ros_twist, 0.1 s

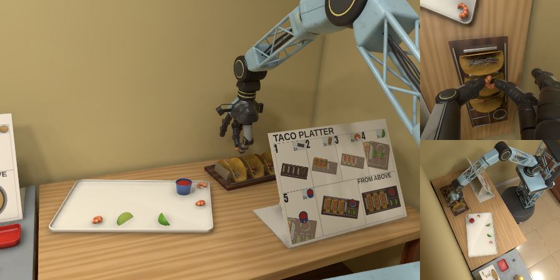R 912 70 978, 14 1 -99, 99 5 14, 18, tips 0 -22 175, 30 95 176, 0 19 178, -30 95 176. Camera -207 509 1461, 89 -26 -37, -27 -96 4

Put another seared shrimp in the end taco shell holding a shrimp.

twist: {linear: {x: 0.084, y: -0.229, z: -0.010}, angular: {x: -0.07, y: 0.30, z: 0.11}}
gripper: {position: 0.003}
thumb: {thumb_x: 0.000, thumb_y: 0.000, thumb_z: 0.000}
index: {index_x: 0.000, index_y: 0.000, index_z: 0.000}
middle: {middle_x: 0.000, middle_y: 0.000, middle_z: 0.000}
ring: {ring_x: 0.000, ring_y: 0.000, ring_z: 0.000}
